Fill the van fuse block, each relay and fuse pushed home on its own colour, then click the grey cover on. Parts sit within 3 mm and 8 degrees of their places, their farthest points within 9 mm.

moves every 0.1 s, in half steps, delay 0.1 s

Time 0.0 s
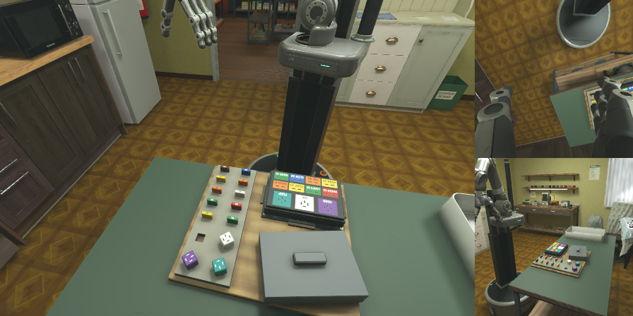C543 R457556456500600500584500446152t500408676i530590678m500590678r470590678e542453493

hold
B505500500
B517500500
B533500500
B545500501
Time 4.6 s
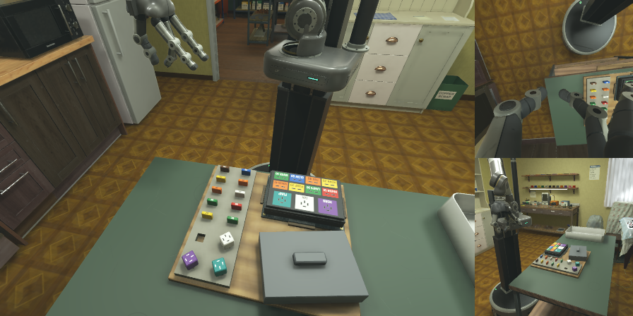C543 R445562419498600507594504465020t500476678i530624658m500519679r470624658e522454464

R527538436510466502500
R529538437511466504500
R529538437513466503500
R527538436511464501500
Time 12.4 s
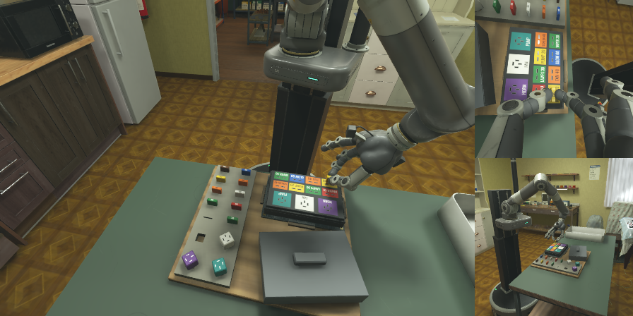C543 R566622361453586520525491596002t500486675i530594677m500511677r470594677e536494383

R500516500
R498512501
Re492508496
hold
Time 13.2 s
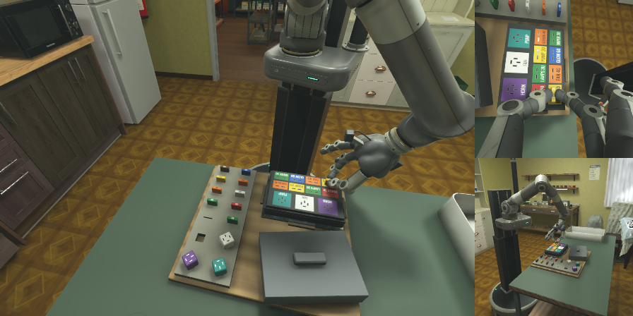C543 R566625361453586520525491596002t500486675i530594677m500511677r470594677e536497382

R500528503
R500528503
R500520503
R500508503
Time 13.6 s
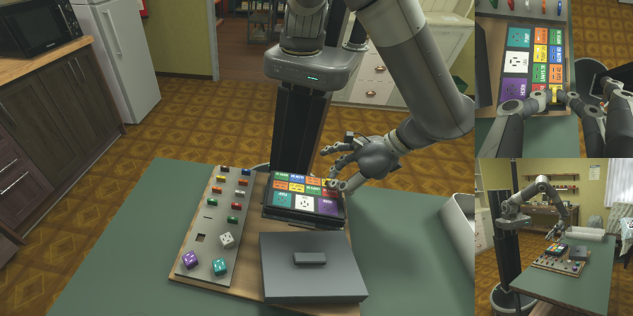C543 R566626361453586520526492596002t500487674i530594677m500512677r470594677e536498381

R500498503
R500496503
hold
hold
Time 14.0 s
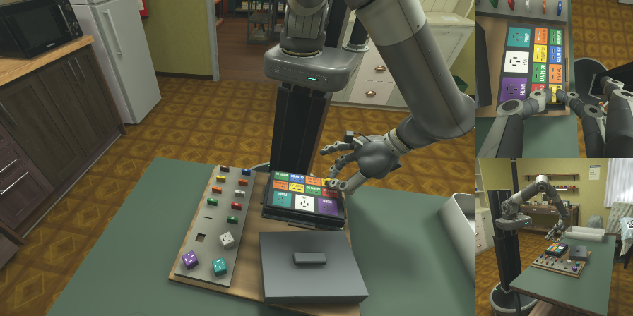C543 R566625361453586520525491596002t500486675i530594677m500511677r470594677e536497381

Rt500515493m500475488
Rt500505498m500491497
Rt500499500m500501500
Rt500498500m500502500
Rt500497500m500503500
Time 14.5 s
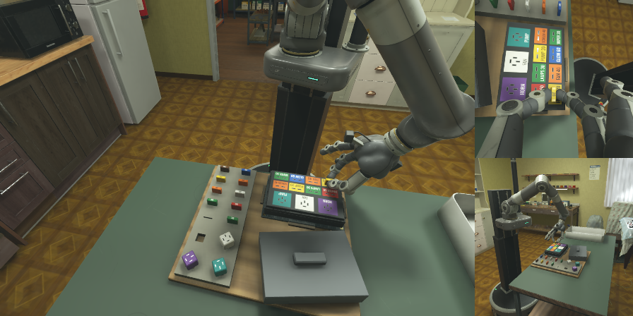C543 R566625361453586520525491596005t500484675i530594677m500513678r470594677e536497381

hold
hold
hold
R499494498
R497472500
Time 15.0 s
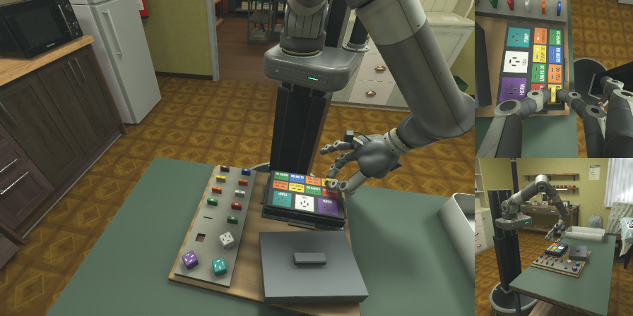C543 R566625361453586520525491596010t500482675i530594677m500515678r470594677e536497381

R492452499i500509496m500502500r500509496
R461452496500500503500t500499500i500517491m500503500r500517491e477464529
R424466490501500504500t500498501i500518489r500518489e463472531
R403486487502500506500i500515490r500515490
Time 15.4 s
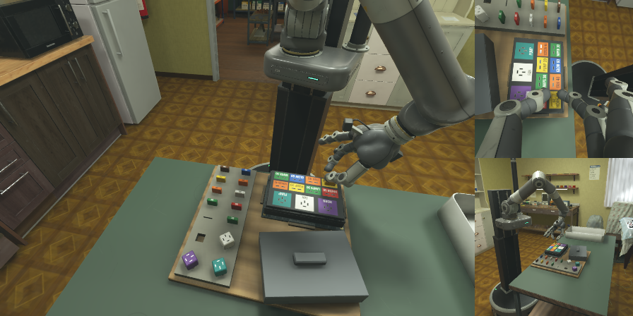C543 R560616360452586520525491596012t500481675i530605671m500517678r470605671e534490386

R399498488502500506500i500513491m500501500r500513491
R402504488502500506500i500512491r500512491
R400506487501500507500
R399506485501500507500i500505496r500505496e465500514
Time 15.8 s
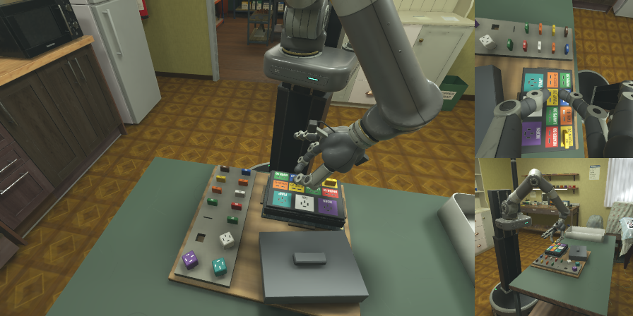C543 R537616357449583522525491596015t500480676i530621660m500518678r470621660e526487391

R400504486501500507500e465502514
R400504489501500507500i500501499r500501499e469502513
R400504486499500506500
R400506486499500506500
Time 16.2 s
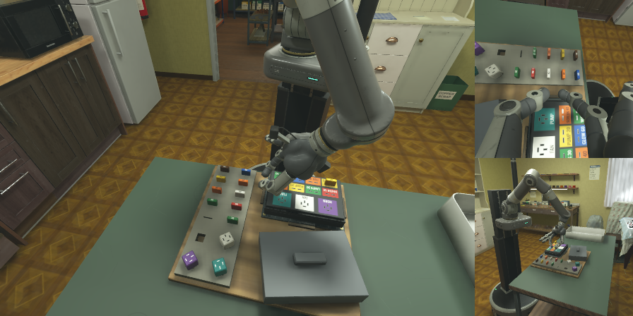C543 R518617355446581522526491596015t500480676i530624658m500518678r470624658e518487394

R399508488501500507500i500502498r500502498
R403510487501500507500
R406514487501500507500e470520501
R419528490
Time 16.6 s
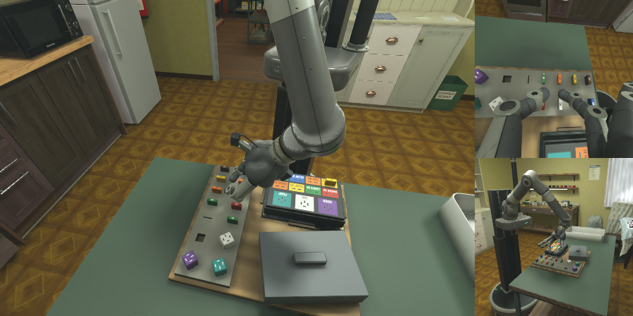C543 R495618352442578523527491596015t500480676i530623659m500518678r470623659e512489396

R440544493501500504500
R468550496
R493550498
R502538499498498501500
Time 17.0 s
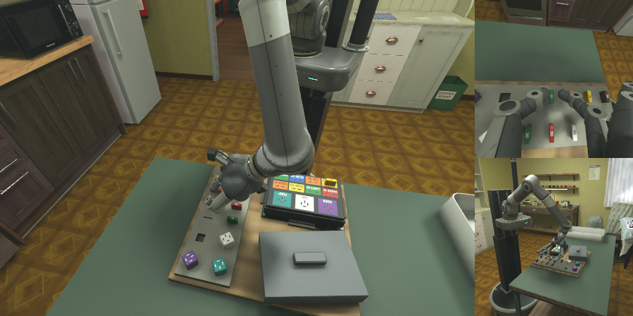C543 R481628350440576524527491596015t500480676i530623659m500518678r470623659e507497393

R501526502
R501514502
hold
hold
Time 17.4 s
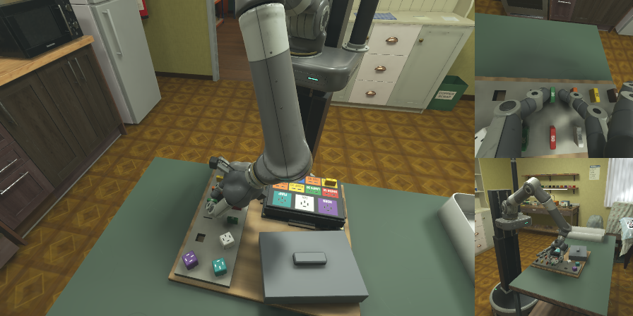C543 R482633350439576523527491596015t500480676i530623659m500518678r470623659e507501391

hold
R499500498t500505500i500502498m500495500r500502498
R499500498500502500500
Rt500505500
Rt500505500m500495500
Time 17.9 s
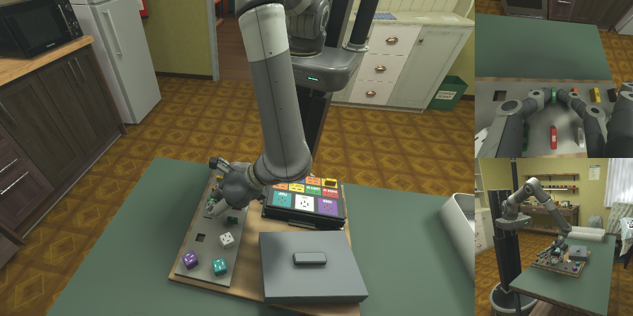C543 R482633350440576524527492596008t500483676i530622659m500515678r470622659e507501391

Rt500501500m500499500
R500494500t500508496i500501499m500486494r500501499
R500472500t500516492i500497502m500474487r500497502e497482513
R503444500t500522488i500493505m500467481r500493505e504462523
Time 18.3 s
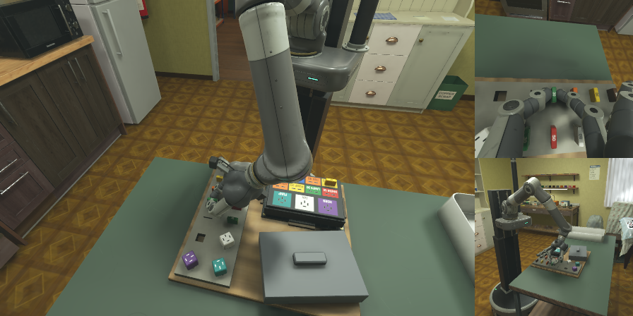C543 R482632350440576524527492596004t500485676i530621660m500513678r470621660e507501391

R516426507t500521489i500492506r500492506e514444530
R540422514t500521490i500494504r500494504e524438532
R566442523i500498501r500498501e531450521
R588468531i500501500r500501500e535468507
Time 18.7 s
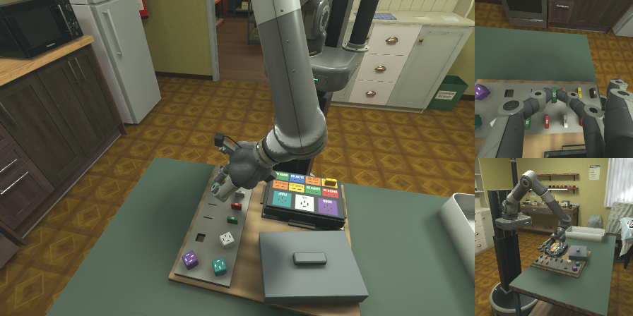C543 R488616352440576523527492596002t500486675i530607671m500512677r470607671e510490397

R597486536e536480496
R600496536i500503498r500503498e535488492
R600498536e535492489
R597498536i500497502r500497502e535496486
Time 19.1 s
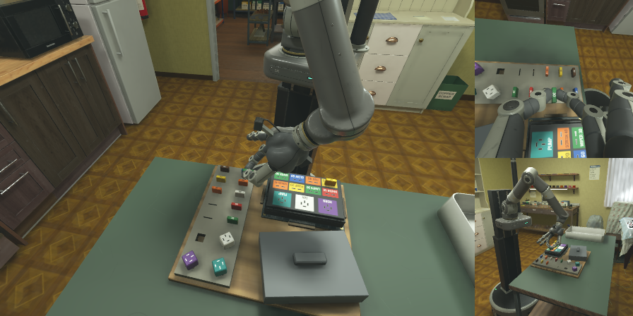C543 R506613359439576523527492596002t500486675i530608670m500512677r470608670e518484397

R592500533e533500483
R582506530e529506481
R562518524e521516478
R541528515
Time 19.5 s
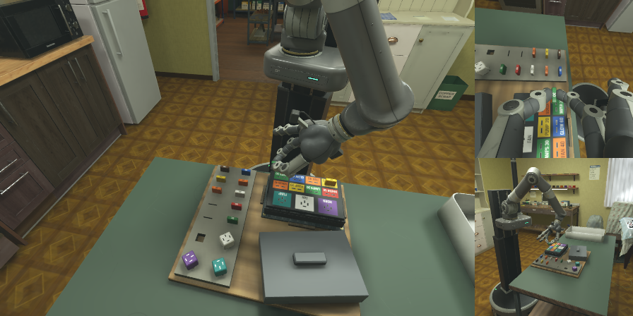C543 R528614367439576523527492596002t500486675i530606672m500512677r470606672e525484394

R518530506
R504526502
R500516500
R500508500500498500500
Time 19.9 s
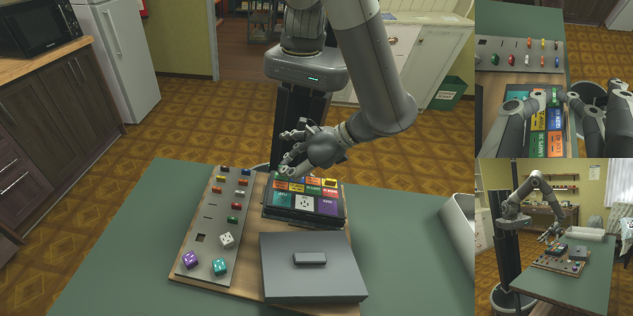C543 R532619368439576524527492596002t500486675i530605672m500512677r470605672e527489389

R500502500
hold
hold
R498502501
R498506501500502500500
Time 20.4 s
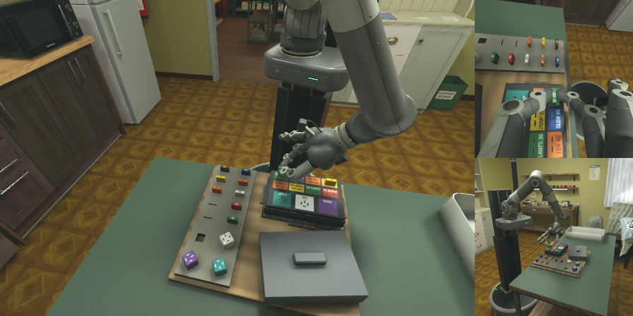C543 R532620368439576523527492596002t500486675i530605672m500512677r470605672e527489389

R498510501
R500514500
R500516500
R500514500
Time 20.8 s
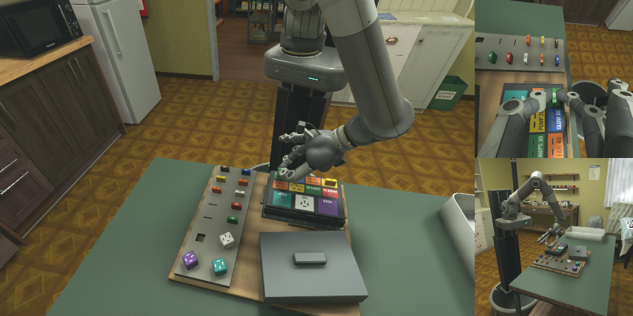C543 R532623368439576524528492596002t500486675i530605672m500512677r470605672e527491388

R500510500
hold
hold
R500510500
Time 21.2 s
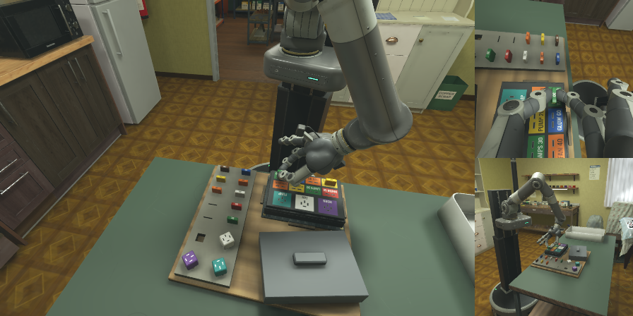C543 R532624368439576524527492596002t500486675i530605672m500512677r470605672e527492387

R500518500
R498522501
R500522500
R498522501
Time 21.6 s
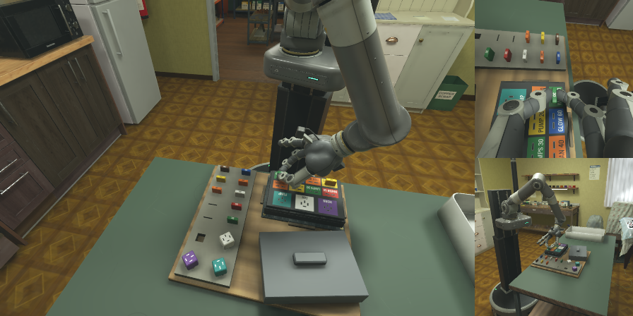C543 R532626368439575524528492596002t500487675i530605672m500512677r470605672e528494386

R498520501
R500508503
R500496503e489498506
R498496501
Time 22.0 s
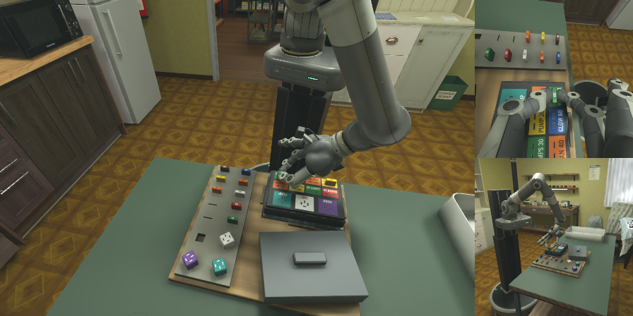C543 R532626368439576524528492596002t500487675i530605672m500512677r470605672e528494386

R498496501
hold
hold
R500500500
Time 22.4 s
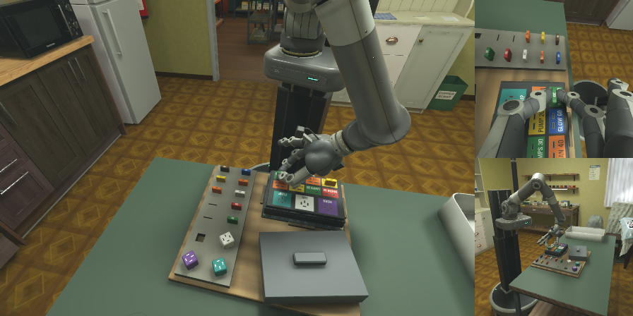C543 R532626368439576524527492596002t500487675i530605672m500512677r470605672e526494386

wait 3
Rt500513494m500480491
Rt500502499m500496499
Rt500499500m500501500
Rt500497500m500502500
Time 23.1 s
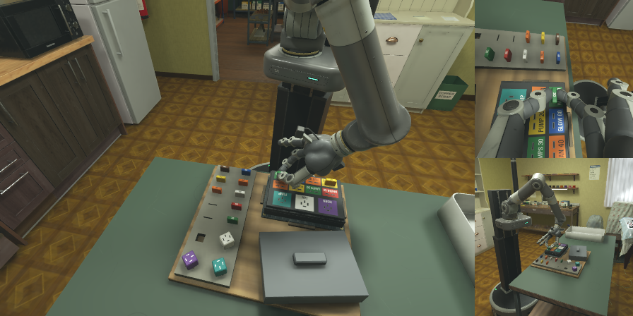C543 R532626368439576524527492596005t500485675i530605672m500514678r470605672e527494386

Rt500497500m500503500
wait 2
Rt500498500i500507495r500507495
R500490500t500498500i500510493m500501500r500510493
R500466500i500510493r500510493
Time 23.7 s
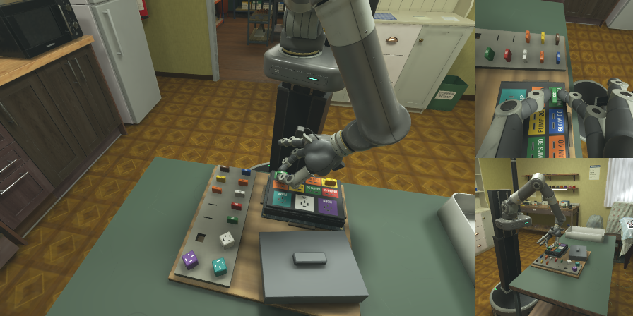C543 R532626368439576524528492596011t500482675i530606671m500516678r470606671e527494386

R486450499t500498500i500511492m500501500r500511492
R451454494i500509493m500501500r500509493
R420472488t500498501
R406490487i500505496r500505496e457488530
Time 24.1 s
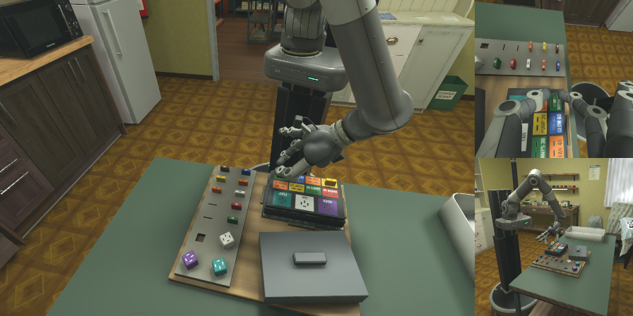C543 R527617367439576524527492596014t500480675i530619662m500517678r470619662e525486392

R402502485i500503497r500503497
R402508485m500501500
R405510485i500503497r500503497
R406514484
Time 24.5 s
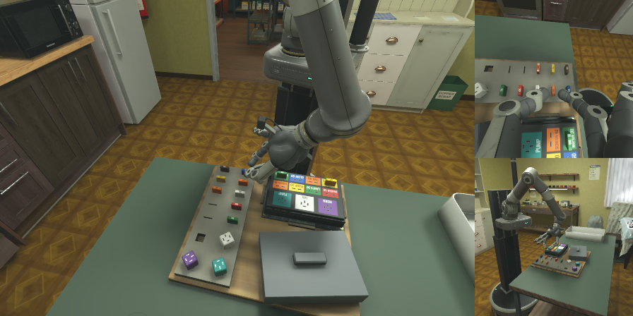C543 R509616365440576524528491596016t500479676i530622659m500518678r470622659e516485398

R413524486500498500500e462518508
R429536489e463528499
R451546494i500504496e473534489
R479550497e483536480
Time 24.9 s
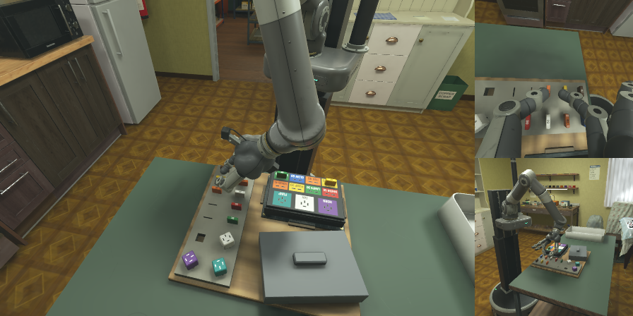C543 R487622361440576524527491596016t500479676i530622659m500519678r470622659e509489399

R496546498
R500534500
R503522500
R502510499
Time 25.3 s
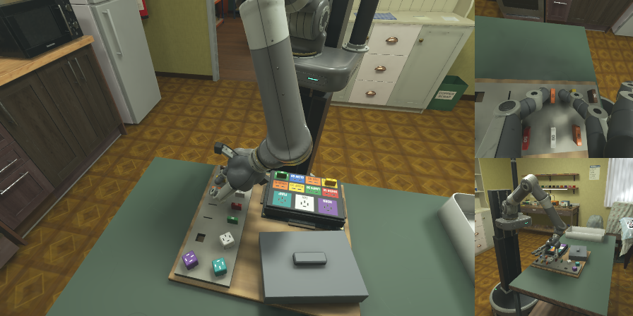C543 R484631361440576524527491596016t500479676i530622659m500519678r470622659e506497395

hold
hold
R500500500499502498500t500503500i500503497m500498501r500503498
R500500500500504500500t500505500m500496501
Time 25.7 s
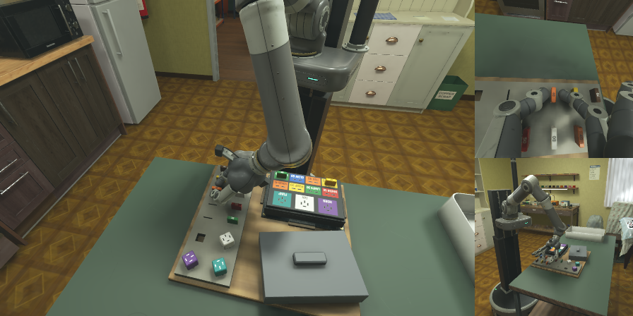C543 R484633361440576524527491596016t500479676i530622659m500519678r470622659e506497394

Rt500505500
Rt500505500i500503497m500494500
Rt500505500m500493500
R500496500t500505500m500493499
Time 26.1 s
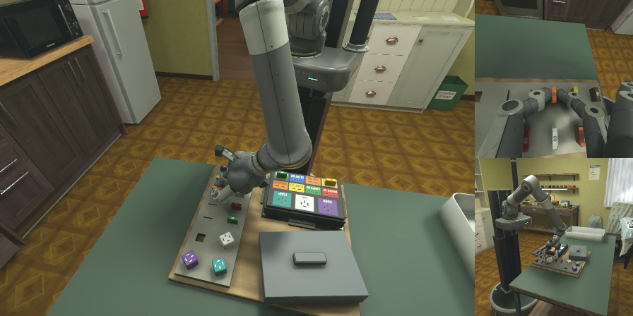C543 R484633361440576525529491595007t500484676i530621660m500514679r470624657e506498394

R500474500t500505498i500503497m500492496r500499501
R503448500t500513493i500500499m500480489r500494505
R514428501t500520489i500497503m500469482r500493506e512448534
R533422502t500522489i500494505m500467481r500492506e521444535
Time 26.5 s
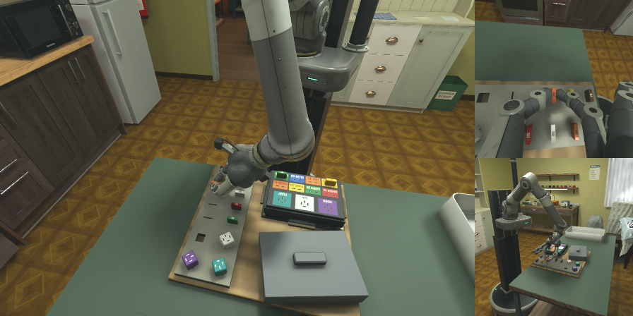C543 R485625361440576525528491596003t500486676i530618663m500512678r470622659e507493396

R559440503500500500500i500494505m500467481r500492506e532456517
R585466502i500493505r500492506e539476496
R598486502i500494504r500492505e540492482
R599494504r500492505e538502477
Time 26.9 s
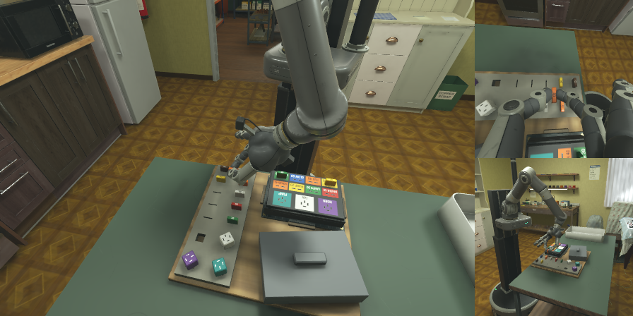C543 R500614361440576524528492596002t500486675i530611668m500512678r470613666e514484400

R599496504500500500500i500496503r500492505e539504475
R601498502i500495503r500492505e541506474
R601498502i500496502r500492505e542510473
R601498502502498499500i500499500r500491504e542512473
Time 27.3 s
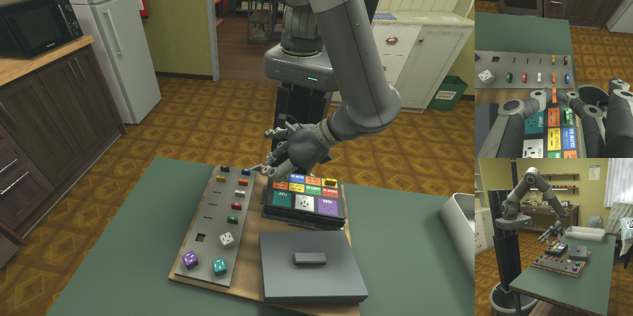C543 R522613362440576524528492596002t500486675i530606672m500512678r470603672e522484395

R599498504i500498501e544514474
R596498503i500496502r500495502e545516473
R589502504500500500500e544518474
R578508503
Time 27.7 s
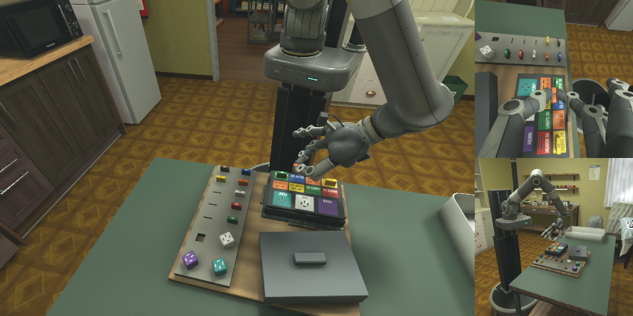C543 R544613363439576523527492596002t500486675i530602673m500512678r470595676e532487389

R554520502i500496502
R533530502
R516530500
R504524499
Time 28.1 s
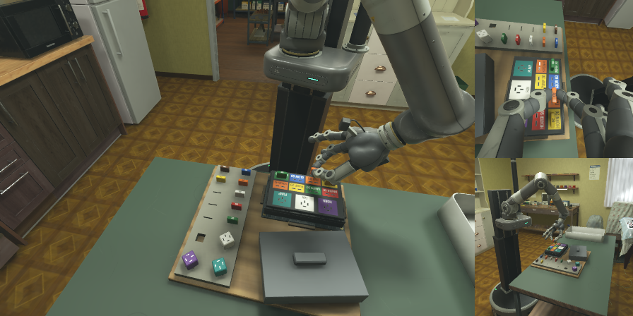C543 R554618363439576523527492596002t500486675i530599675m500512678r470595676e540492384

R500514500i500498501
R498506501
hold
hold
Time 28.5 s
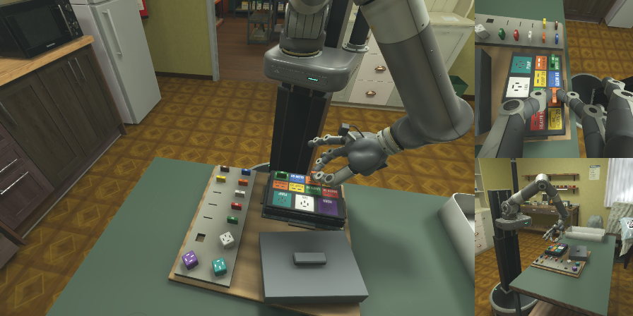C543 R555621363439576523527492596002t500486675i530597676m500512678r470595676e540495382

hold
R497502500
R496506501500502500500
R498510501
R500514500
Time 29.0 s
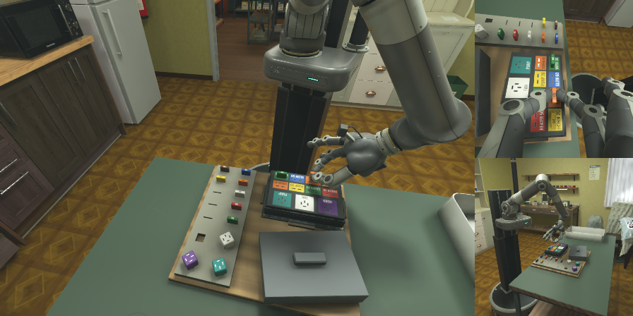C543 R554621363440576524528492596002t500486675i530597676m500512678r470595676e540495382

R500516500
R500514500
R500510500
hold
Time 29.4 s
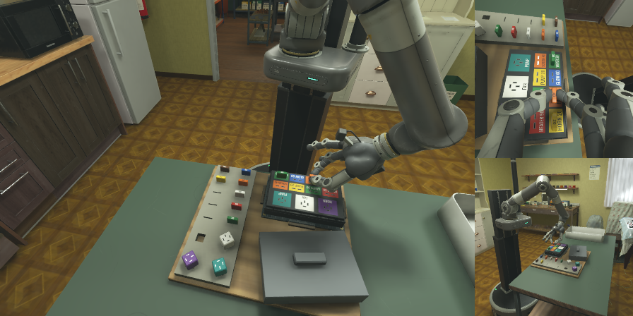C543 R554624363440576524528492596002t500486675i530597676m500512678r470595676e540497380

hold
R500510500
R500518500
R500524500e494520489
R500524500
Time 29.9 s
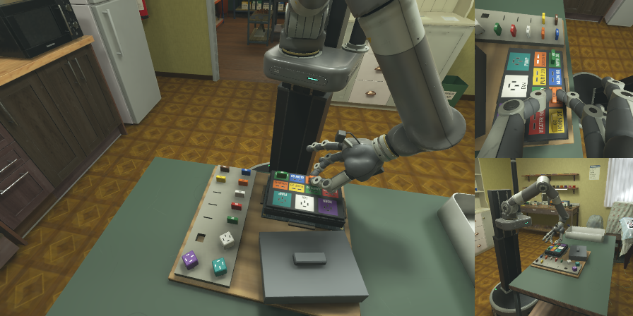C543 R554625363440576524528492596002t500486675i530597676m500512678r470595676e540499380

hold
hold
R500508503
R500498503
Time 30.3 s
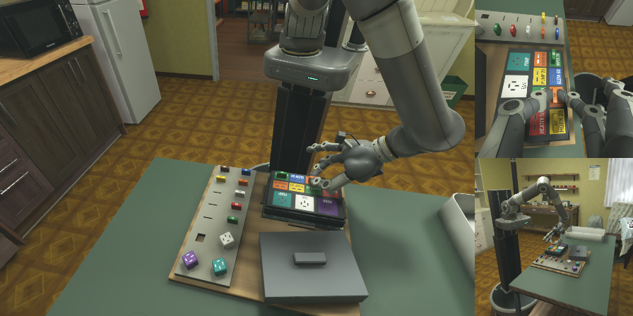C543 R554626363439576524528493596002t500488674i530597676m500513677r470595676e540500379

R498496501
hold
hold
Rt500511495m500482492
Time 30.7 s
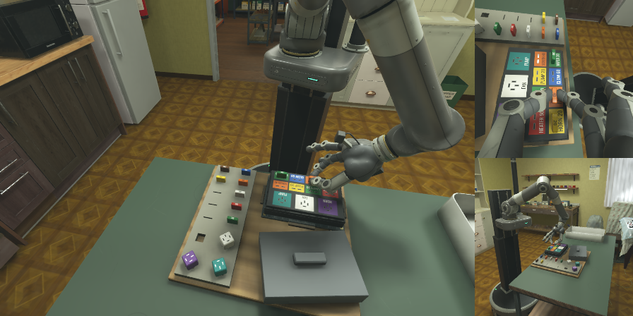C543 R554626363440576524527492596002t500487675i530597676m500512677r470595676e540499380

Rt500501500m500499500
Rt500498500m500501500
R500498500t500497500m500502500
Rt500497499m500503499
Rt500497499
Rt500498500
